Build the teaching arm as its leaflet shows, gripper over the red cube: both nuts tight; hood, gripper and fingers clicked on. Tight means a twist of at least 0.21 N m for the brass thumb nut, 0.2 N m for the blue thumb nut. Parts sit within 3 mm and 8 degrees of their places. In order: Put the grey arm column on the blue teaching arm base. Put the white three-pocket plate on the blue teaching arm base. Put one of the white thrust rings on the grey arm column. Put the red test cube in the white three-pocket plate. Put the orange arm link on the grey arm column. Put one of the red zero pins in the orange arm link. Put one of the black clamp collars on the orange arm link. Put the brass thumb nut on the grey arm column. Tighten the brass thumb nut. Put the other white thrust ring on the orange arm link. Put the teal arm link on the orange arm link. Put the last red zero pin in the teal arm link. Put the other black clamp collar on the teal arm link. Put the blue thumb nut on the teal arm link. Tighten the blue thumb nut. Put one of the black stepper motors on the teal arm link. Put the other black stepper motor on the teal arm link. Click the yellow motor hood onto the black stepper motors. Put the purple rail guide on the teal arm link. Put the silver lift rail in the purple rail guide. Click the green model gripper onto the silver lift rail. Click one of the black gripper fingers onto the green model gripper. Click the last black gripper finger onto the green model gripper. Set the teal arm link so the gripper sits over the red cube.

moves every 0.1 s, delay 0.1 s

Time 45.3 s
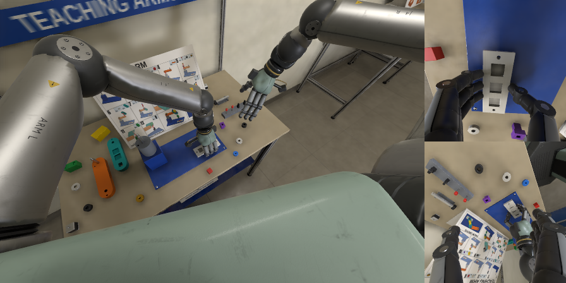C560 R532612362459591499502500400126t500425645i523574647m500574647r477574647e617534312 L493661336501600501447500585042t500532644i523472646m500472646r477472646e439542310

L500495499
L500496499499500499500
L500498499499500498500
hold
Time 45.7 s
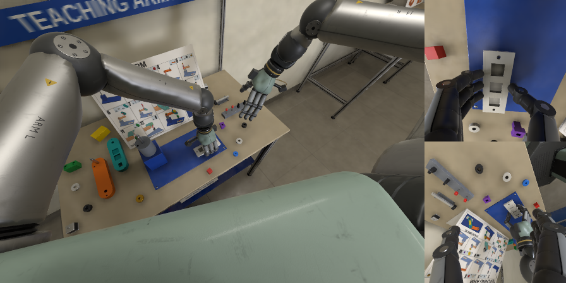C560 R532612361459591499502500400126t500425645i523574647m500574647r477574647e617534312 L493660336502600500447501585042t500532644i523472646m500472646r477472646e439541310

L499500499
L499502499
L499503499
L500504499
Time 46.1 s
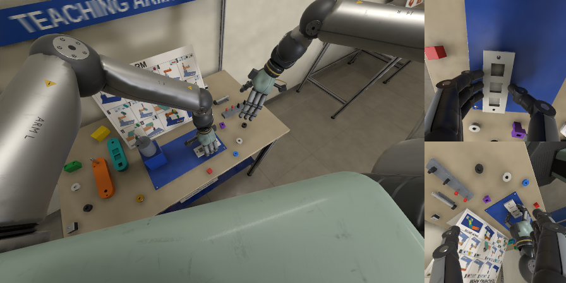C560 R532612361459591499502500400126t500425645i523574647m500574647r477574647e617534312 L493661336503600499447502585042t500532644i523472646m500472646r477472646e438542310

L500504499
L499503498
hold
hold
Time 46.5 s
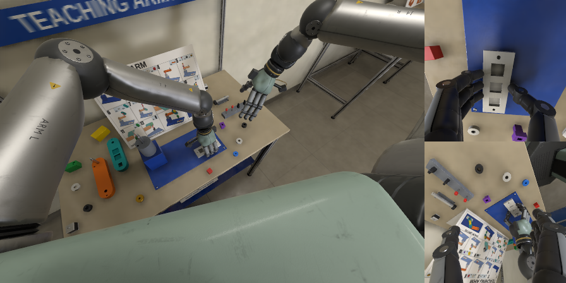C560 R532612361459591499502500400126t500425645i523574647m500574647r477574647e617534312 L494662336503600499447502585042t500532644i523472646m500472646r477472646e438543310

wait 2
Lt500489498i500506499m500506499r500506499
Lt500501500i500501500m500501500r500501500
Li500499500m500499500r500499500
L499499499
Lt500500499i500499500m500499500r500499500
Lt500501500i500499500m500499500r500499500
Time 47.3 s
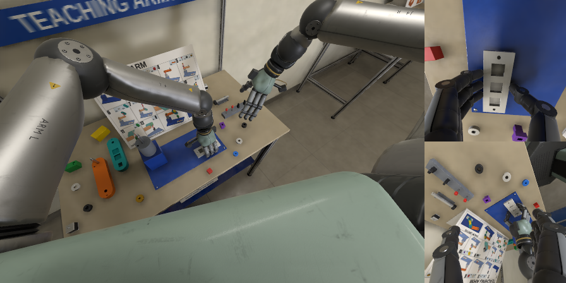C560 R532612361459591499502500400126t500425645i523574647m500574647r477574647e617534312 L493662336503600499447502585046t500534644i523470646m500470646r477471647e438543310

Lt500504500i500494500m500494500r500494500
Lt500507501i500491500m500492500r500492500
hold
Lt500503501i500496500
hold
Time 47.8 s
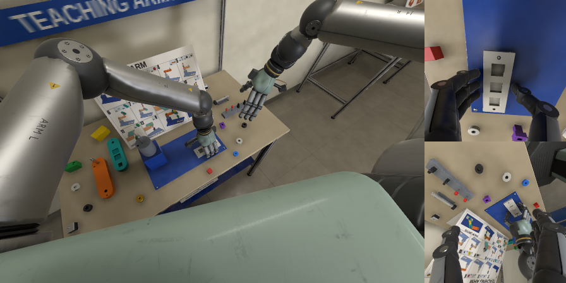C560 R532612361459591499502500400126t500425645i523574647m500574647r477574647e617534312 L493662336503600499447502585058t500539645i523463646m500464647r477464647e438543310

Lt500499500
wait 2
Lt500499500
hold
Lt500499500
hold
L500498499
L500494499
L499487499e500491499
L498480499e499485498
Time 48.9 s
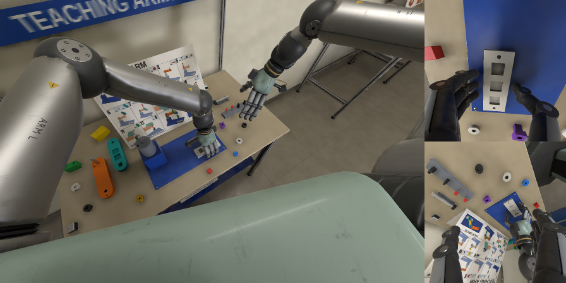C560 R532612361459591499502500400126t500425645i523574647m500574647r477574647e617534312 L494661336503600499447502585059t500539645i523462646m500462646r477463647e438543310

L499476499e498485498
L499474499e495483497
L499478498e496485497
L499484499
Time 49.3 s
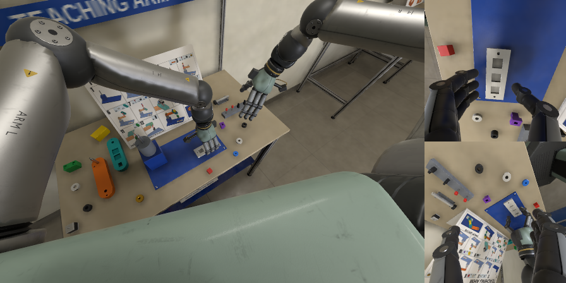C560 R532612361459591499502500400126t500425645i523574647m500574647r477574647e617534312 L493651336503600499447502585059t500539645i523462646m500462646r477463647e436535309

L499491499
L499496499
hold
hold
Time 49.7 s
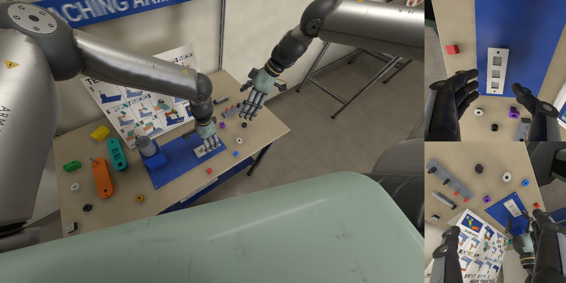C560 R532611361459591499502500400126t500425645i523574647m500574647r477574647e617534312 L493647336503600499447502585059t500539645i523462646m500462646r477463647e436531308

hold
B501497504
B502490516
B505481533
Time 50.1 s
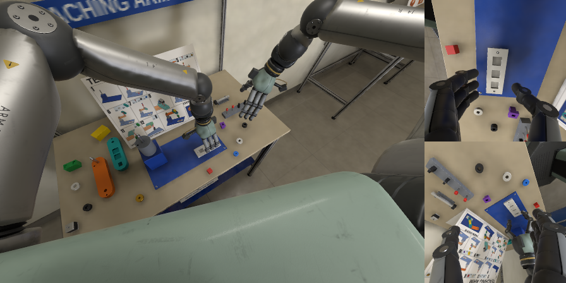C560 R532611361459591499502500400126t500425645i523574647m500574647r477574647e617534311 L493647336503600499447502585059t500539645i523462646m500462646r477463647e436531309

L501500500 B507473548
B509467559
B511464564
B511464563
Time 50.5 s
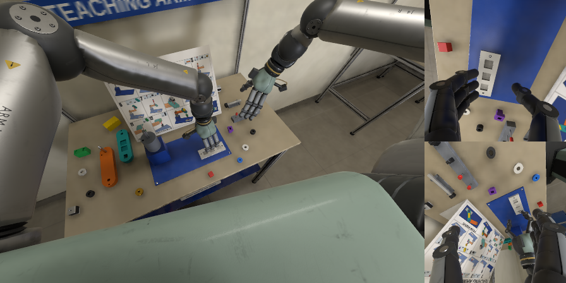C560 R532611362459591499502500400126t500425645i523574647m500574647r477574647e617534308 L493647336503600499447502585059t500539645i523462646m500462646r477463647e436532309

B509468558
B507474547
B505483531
B502492514
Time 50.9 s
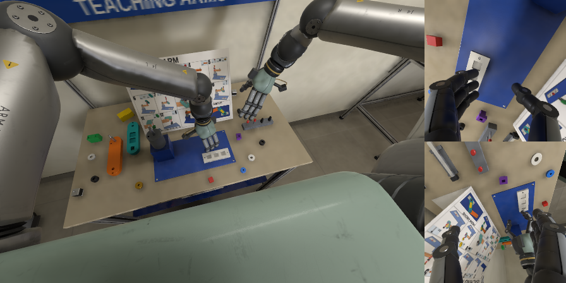C560 R532612361459591499502499400126t500425645i523574647m500574647r477574647e616534309 L493647336503600499447502585059t500539645i523462646m500462646r477463647e435531308

hold
hold
hold
hold
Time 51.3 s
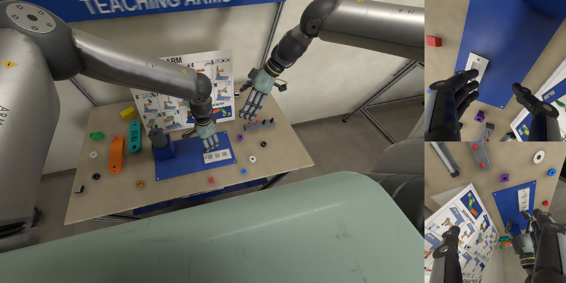C560 R532611361459591499502500400126t500425645i523574647m500574647r477574647e617534312 L493647336503600499447502585059t500539645i523462646m500462646r477463647e436531309

hold
Ri500502499r500502499
Ri500509496r500509496
Ri500514493r500514493
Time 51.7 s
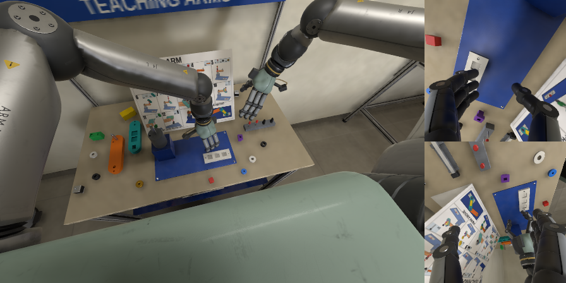C560 R532611361459591499502500400126t500425645i523575646m500574647r477575646e617534311 L493647336503600499447502585059t500539645i523462646m500462646r477463647e436531308

Ri500522487r500522487
hold
Ri500513491r500513491
Ri500508494r500508494
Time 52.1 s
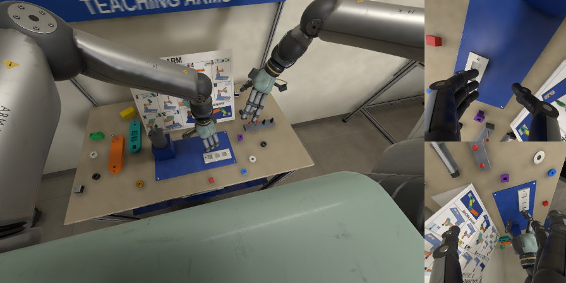C560 R532611361459591499502500400126t500425645i523595635m500574647r477595635e617534312 L493647336503600499447502585059t500539645i523462646m500462646r477463647e436531308

Ri500506495r500506495
hold
R499500497t500503500m500497500 L497497498
R501504493500499499500t500507500m500494500 L493493498
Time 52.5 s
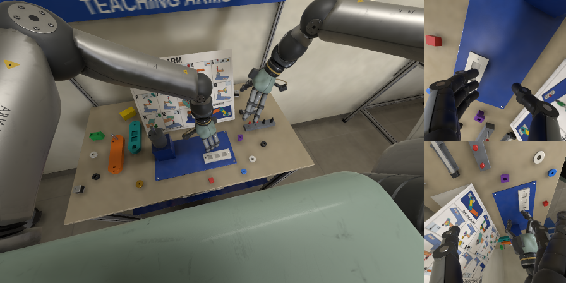C560 R532611361459591499502500400126t500424645i523602629m500574647r477602629e617534312 L493647336503600499447502585059t500539645i523462646m500462646r477463647e436531308

R503510489501499498500t500510500m500491500 L487488498500501499500
R505517484501498496500t500511500m500490500 L480482498500503499500
R508523477501497494500t500510500m500489500 L473476498500504498500
R510529473502496492500t500508500m500489500 L466470497501504498500
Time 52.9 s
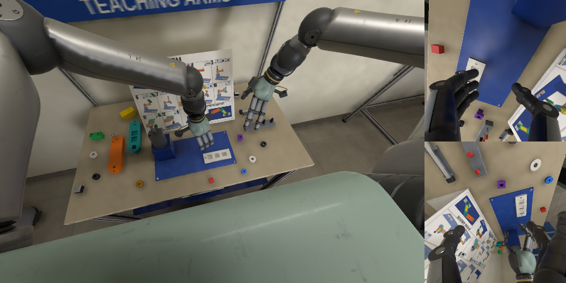C560 R534618356463593499505500400110t500435645i523603629m500563647r477603629e618536311 L487641336504600499449503586059t500539645i523462646m500462646r477463647e430527307

R511534469502495490500t500506499m500489499 L460465496501505498500
R513539464502494487500t500505499m500489499 L457462496500507497500e460472476
R513540464502494487500t500506499m500489499 L457462497500507497500e462474473
R513539465501494488500t500507500m500489495e490506511 L457462497501508497500e463477470
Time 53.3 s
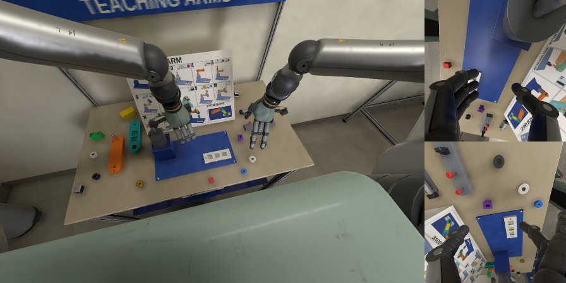C560 R541634342479598499513502401089t500443645i523603629m500549646r477603629e619539311 L469625335508600500457503590059t500539645i523462646m500462646r477463647e412516298

R512536468501494489500t500509500m500489490 L456462497501508496500e464480468
R511531471501495490500t500509500m500489487 L455463497500508496500e466482466
R509526475501496492500t500509497m500495493 L454467496501508497500e466492468
R508522480500497494500t500509493m500496493 L450471496501508497500e464501468
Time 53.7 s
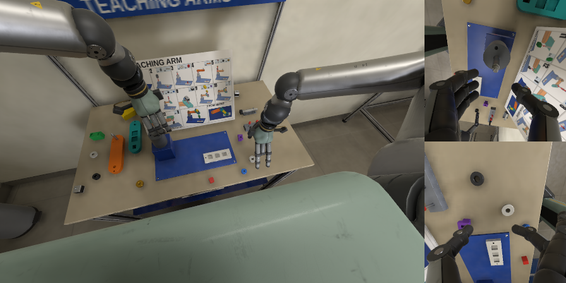C560 R547649329494600500521501402066t500451645i523603629m500534635r477603629e615543315 L451609334514599500469504595059t500539645i523462646m500462646r477463647e396506283

R505517484500498496500t500509491m500497496 L447478497501508497500e465508470
R504512488500499497500t500509488 L444485497502508497500e466516472
R502506493t500505493 L442491496502508497500e469520475
R501502496t500502495 L441497496501508497500
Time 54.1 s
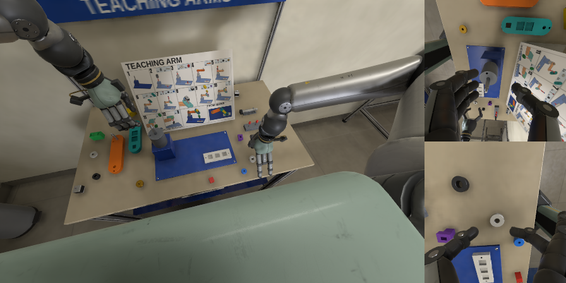C560 R549656324500600500524500403050t500463635i523603629m500531631r477603629e613546318 L427600332520598501481503598059t500539645i523462646m500462646r477463647e380510268

Rt500501497 L444502496501508497500
R501500499500499500500t500502497 L444505496502507498500
Rt500502501i500500501m500498499r500500501 L447506496502506498500e488513488
Rt500504502i500496503m500492498r500496503 L452506497501505498500e492512494
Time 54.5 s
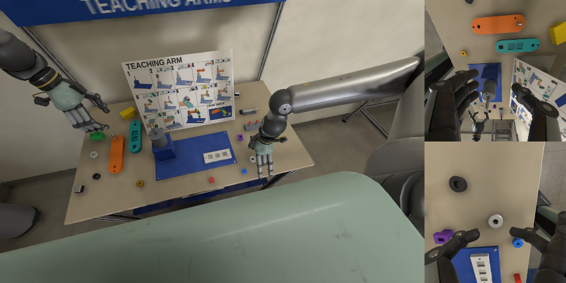C560 R549657323500600500525500403048t500466629i523603629m500531630r477603629e613547318 L403602331525597501492501600059t500539645i523462646m500462646r477463647e371516258

Rt500501499i500499500m500501500r500499500 L460506497501504499500
Rt500501498m500502501 L468504497501503500500
Ri500502498r500502498 L475502497501502500500
Ri500502498r500502498 L483501498501502500500
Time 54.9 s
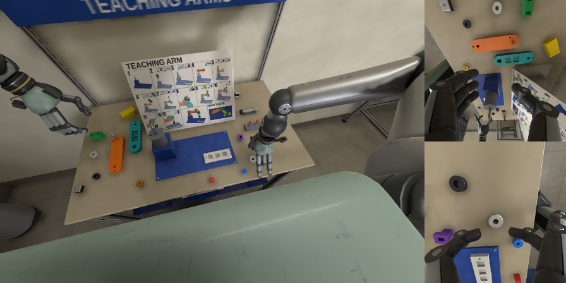C560 R550657323500600500525500403045t500468629i523598633m500530630r477598633e613547318 L386604330527596501497500600059t500539645i523462646m500462646r477463647e368519255

L490501499
Ri500505495r500505495
L500499499
hold
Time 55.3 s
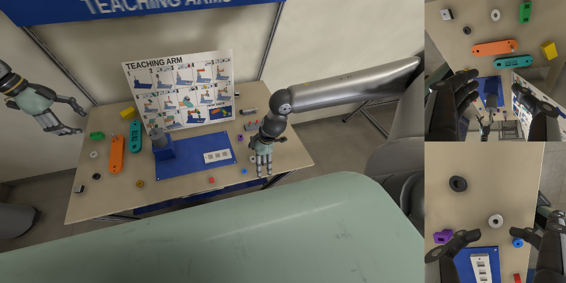C560 R549657323500600500525500403045t500468629i523597634m500530631r477597634e613547318 L382605330528596501499499600059t500539645i523462646m500462646r477463647e367520255

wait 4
R501500500 L501499500
hold
L501499499
hold
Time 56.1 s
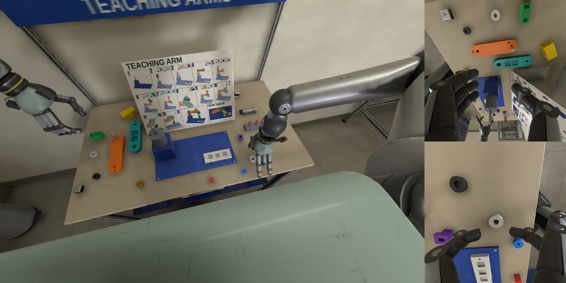C560 R550657323500600500525500403045t500468629i523598633m500530631r477598633e613547318 L382605330527596501499499600059t500539645i523462646m500462646r477463647e367520255

hold
R500503498
R499508498e499511502
R499514498e499517501 L501499499e501500503
R499518497e497516502 Le502498503
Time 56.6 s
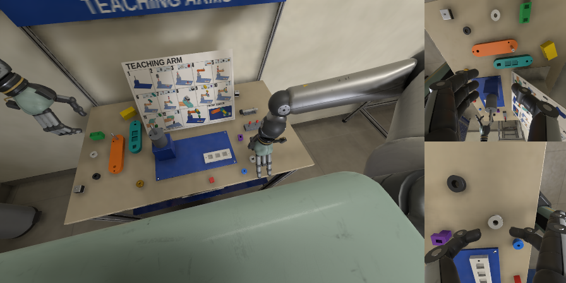C560 R549658323500600500525500403045t500468629i523598633m500530631r477598633e613549318 L382604330527596501499499600059t500539645i523462646m500462646r477463647e367520255

R499517497
R500514499
R500510499
R500507499
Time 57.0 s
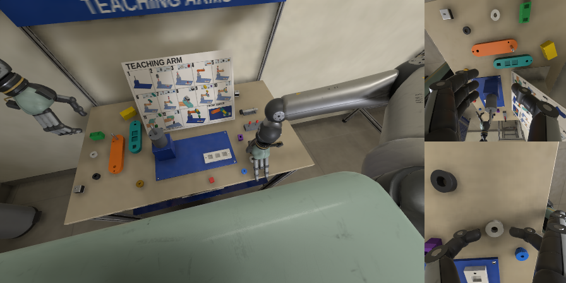C560 R549666322500600500525500403045t500468629i523598633m500530631r477598633e612554319 L382604330527596501499499600059t500539645i523462646m500462646r477463647e368519255

R500504500
hold
hold
Rt500504500m500499500
Rt500507500m500495500
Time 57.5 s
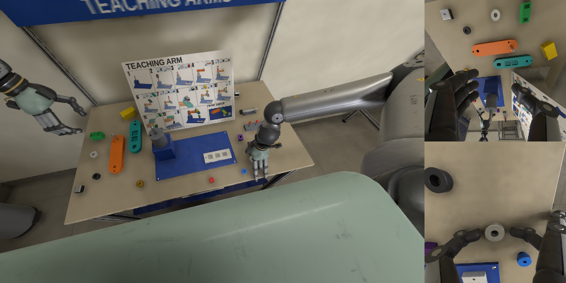C560 R549668323500600500525500403045t500468629i523598633m500531630r477598633e611556319 L382605330527596501499499600059t500539645i523462646m500462646r477463647e368519255

hold
hold
Rt500503500m500495500
hold
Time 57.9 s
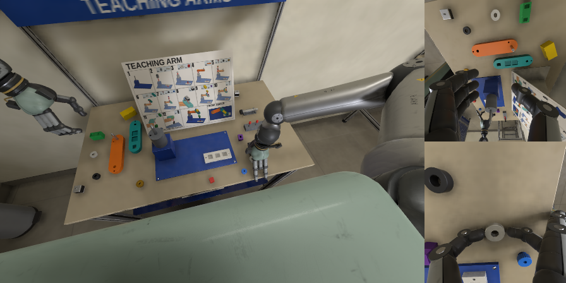C560 R549668323500600500525500403035t500474629i523598633m500526630r477598633e611556319 L382605330527596501499499600059t500539645i523462646m500462646r477463647e368519255

Rt500502500m500496500
Rt500503500m500495500
Rm500498500
Rt500500499i500504496m500498499r500504496
Rt500501498i500502498m500495497r500502498
Rt500503497i500498501m500492496r500498501
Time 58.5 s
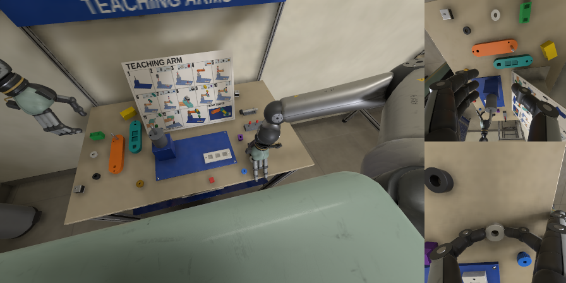C560 R549668323500600500525500403029t500475629i523598633m500522631r477598633e611556319 L382605330527596501499499600059t500539645i523462646m500462646r477463647e368519255

R501499499t500503498i500496503m500493497r500496503
R501495499t500505498i500495504m500493498r500495504
R500492500i500495503r500495503
R499488501i500496502r500496502
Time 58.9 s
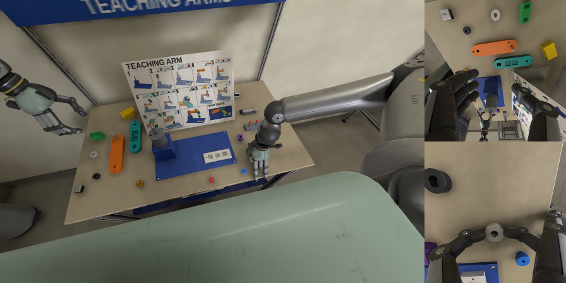C560 R549667322500600499525499403028t500475628i523593637m500520629r477593637e612555319 L382604330527596501499499600059t500539645i523462646m500462646r477463647e368519255

R500486500t500506499i500498501m500493498
R501486499i500494503r500494503
R501489499i500493504r500493504
R501494499
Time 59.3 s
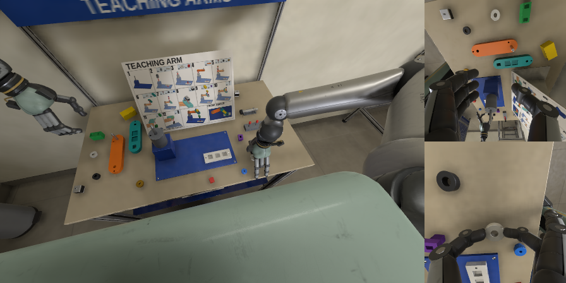C560 R549662322500600500525500403027t500476629i523589640m500520630r477588640e613553318 L382605330527596501499499600059t500539645i523462646m500462646r477463647e368519255

R500498499t500505498i500494503m500492497r500493503
hold
hold
R495496499i500497501r500498501
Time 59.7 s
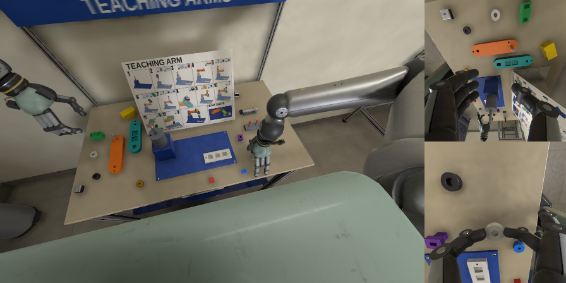C560 R549661322500600500525500403027t500476629i523581644m500520630r477579644e613552318 L382604330527596501499499600059t500539645i523462646m500462646r477463647e368519255

R489493500
R482488501500498500500
R475484501500497500500
R466479502500496500500e469487521 Le501500502
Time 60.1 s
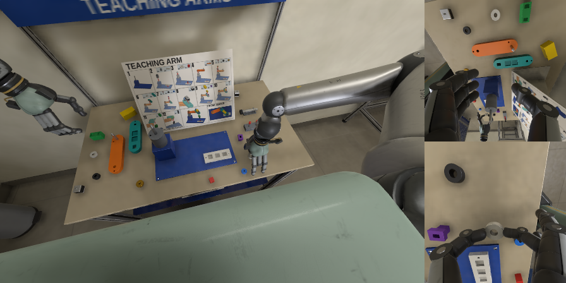C560 R544658323500600500526500403026t500476629i523578645m500520630r477578645e609551321 L382604330527596501499499600059t500539645i523462646m500462646r477463647e367519255

R460476503500495500500e461484523
R455473503500494501500e458482521
R453472503500494501500e458484518
R452471503500493501500e456484515
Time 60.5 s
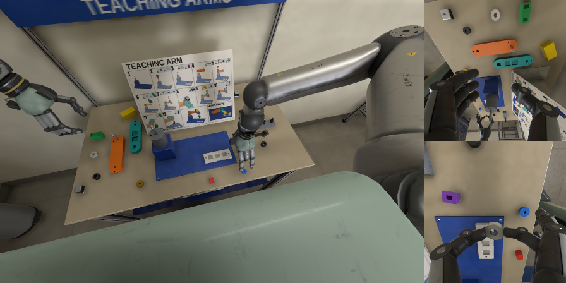C560 R527648324499600500533500406026t500476629i523578645m500520630r477577645e594545330 L382605330527596501499499600059t500539645i523462646m500462646r477463647e368520255

R452470503500493501500e456476512
R453471503500493501500e453468507
R454472503500492501500
R453471503500492502500
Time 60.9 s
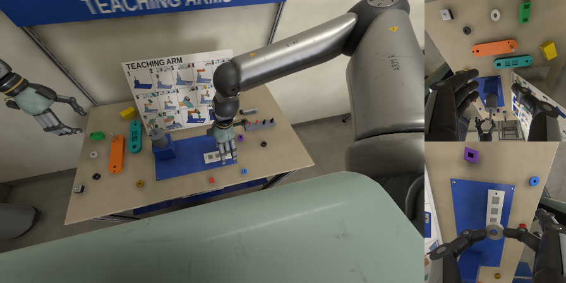C560 R506635325498600500543501410026t500476629i523578645m500520630r477577645e574533335 L382605330527596501499499600059t500539645i523462646m500462646r477463647e368519255

R453470503500492502500e460482499
R454471503501492501500e457473494
R453471503501492501500e457472490
R453471502500492501500e460481490
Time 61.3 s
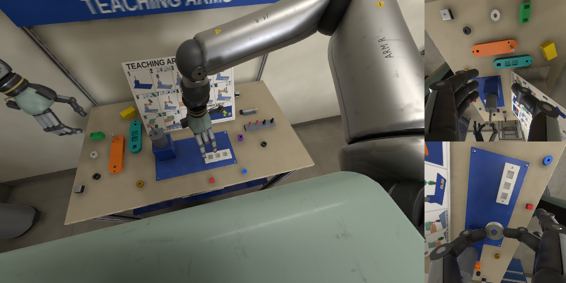C560 R485623327497600500554502416026t500476629i523578645m500520630r477577645e556523334 L382605330527596501499499600059t500539645i523462646m500462646r477463647e368519255

R454471503500493502500e462486489
R455472503501493502500
R456473503501494501500
R459476502500495501500
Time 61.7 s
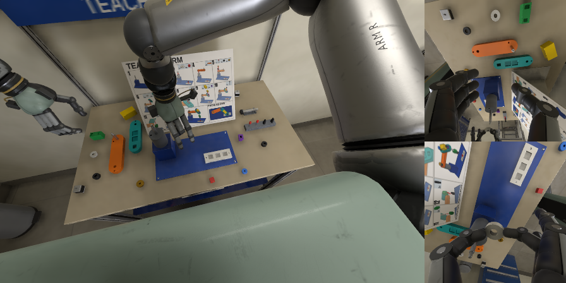C560 R464610328496600500563503422026t500476629i523578645m500520630r477577645e539515328 L383604330527596501499499600059t500539645i523462646m500462646r477463647e368519255

R464482501500496501500
R473492501501497501500
R482502501501497501500
R492508501
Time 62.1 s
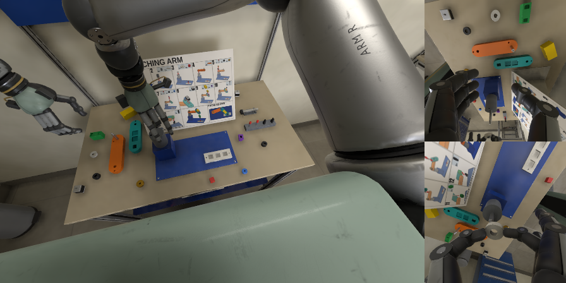C560 R447603329495600500568503427026t500476629i523578645m500520630r477577645e524513322 L383604330528596501499499600059t500539645i523462646m500462646r477463647e369519255

R499509500500499501500
R502506499
hold
hold
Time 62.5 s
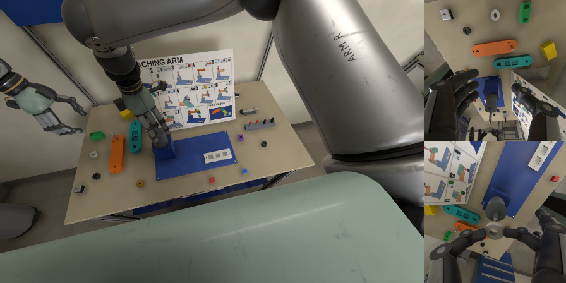C560 R445606329494600500569504428026t500476629i523578645m500520630r477577645e522515322 L383604330527596501499499600059t500539645i523462646m500462646r477463647e368519255

hold
hold
hold
hold
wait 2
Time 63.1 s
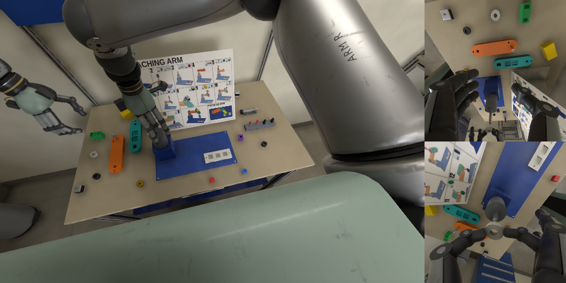C560 R445606329494600500569504428026t500476629i523578645m500520630r477577645e522515322 L383604330527596501499499600059t500539645i523462646m500462646r477463647e368519255

R502499499
hold
R502499499
R502499499
hold
R502500499t500506497m500492498
R502504500501500501500
R502508500502500503500
